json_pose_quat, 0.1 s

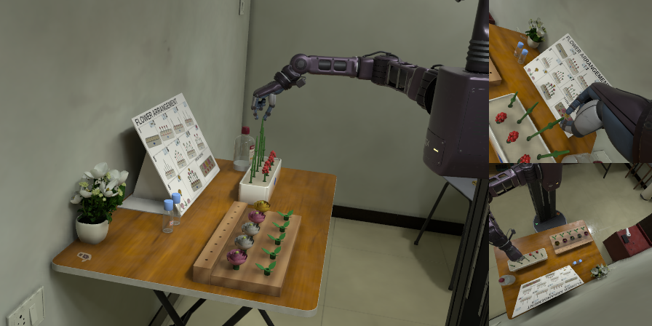R 496 -468 241, 9 2 -100, 98 16 9, 5, tips 12 27 104, 13 52 105, 5 37 63, -8 34 55, -18 33 50. Base. Camera 559 1144 616, -1 -95 -31, -100 -1 7
{"arm": {"position": [0.496, -0.468, 0.241], "rotation": [0.027, 0.646, 0.762, 0.035], "gripper": 0.005, "thumb": [0.012, 0.027, 0.104], "index": [0.013, 0.052, 0.105], "middle": [0.005, 0.037, 0.063], "ring": [-0.008, 0.034, 0.055], "little": [-0.018, 0.033, 0.050]}, "base": [0.000, 0.000, 0.000]}

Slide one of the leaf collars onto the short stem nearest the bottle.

{"arm": {"position": [0.496, -0.467, 0.253], "index": [0.013, 0.052, 0.106], "little": [-0.017, 0.033, 0.050]}}
